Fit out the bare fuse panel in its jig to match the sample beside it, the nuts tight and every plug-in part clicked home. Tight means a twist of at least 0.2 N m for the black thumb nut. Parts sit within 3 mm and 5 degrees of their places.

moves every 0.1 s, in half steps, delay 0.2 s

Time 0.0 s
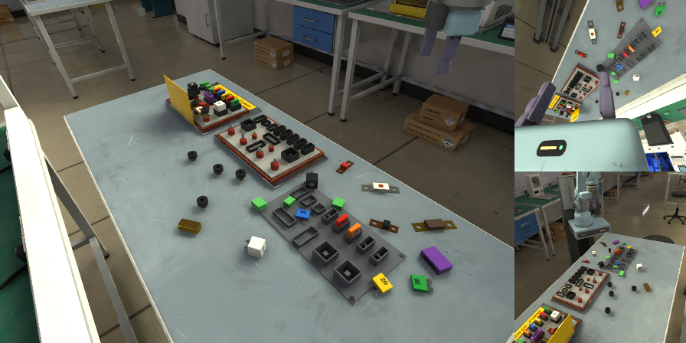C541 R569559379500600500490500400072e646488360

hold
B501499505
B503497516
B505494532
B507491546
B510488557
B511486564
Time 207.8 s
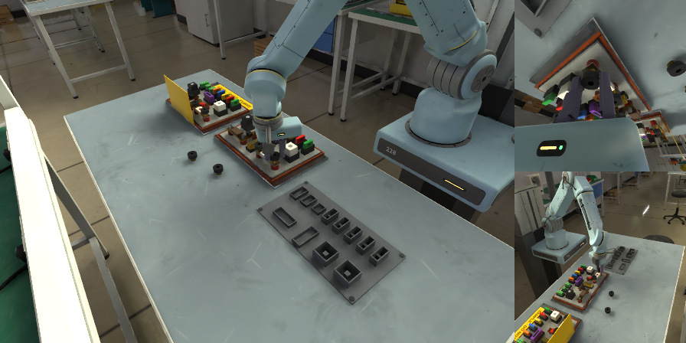C541 R497622408501600499400501491026e552511409

R506500510502588499515
R504500509502554499500
R500500506502514499500
R493502503500472500500
R488502497499436498500
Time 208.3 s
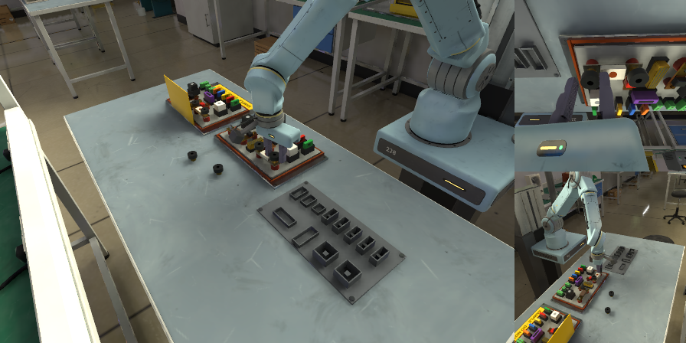C541 R498622411500600500429500570039e555513401

R490500491499410498500
R494498485500392500500
R497498482500386500500
R500500480500386500500
R505502481499386498500
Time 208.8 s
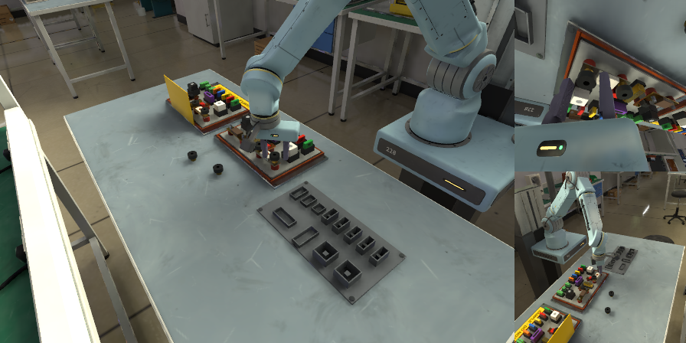C541 R496622409501600500401501514041e552512407

R508500484499388498500
R512500486500386500500
R516500491500386500500e496492541
R518500492499388498500
R518500497499388498500
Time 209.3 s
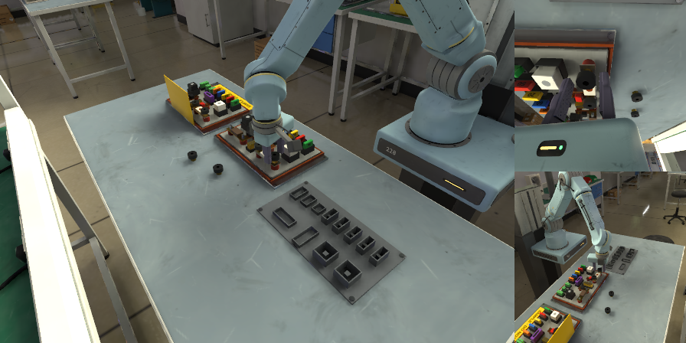C541 R498623405501600500443501418041e550510416

R520500500498386501500
R518500506498386501500
R517500510500388500500
R515500511500386500500
R511500515499386498500
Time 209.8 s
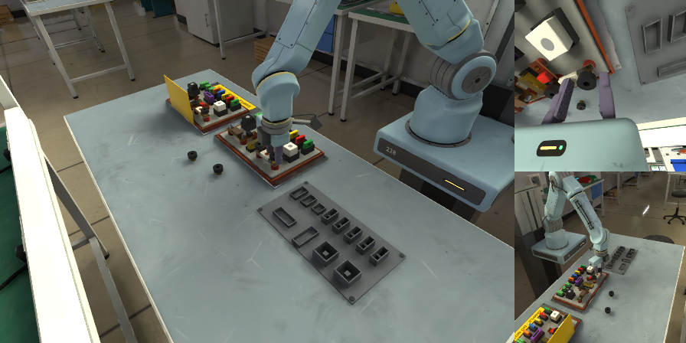C541 R503623404501600500547500412041e549509427

R508500518499388498500
R503500518500388500500
R501500517500390500500
R496502517500392500500
R492500516500396500500
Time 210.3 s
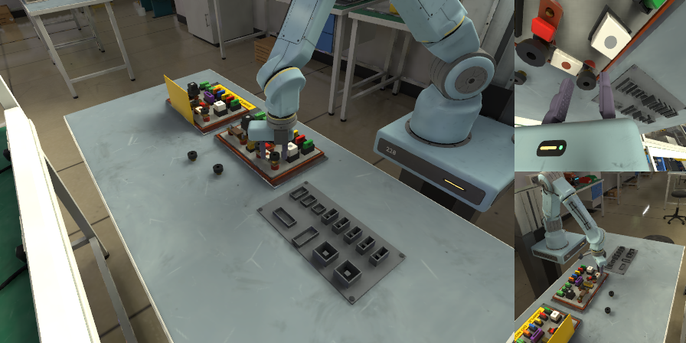C541 R505622408501600501600499501041e548509439

R490500513499402498500e486518549
R488500507499410498460
R488500503500436500500
R491500495500472500500
R495500493
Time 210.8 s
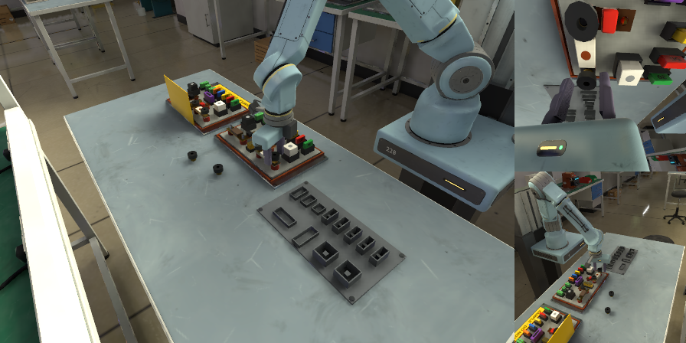C541 R503622412501600501556499583040e545513451

hold
hold
R503500497500534500500
R507500495500570500500
R505500491500590500500
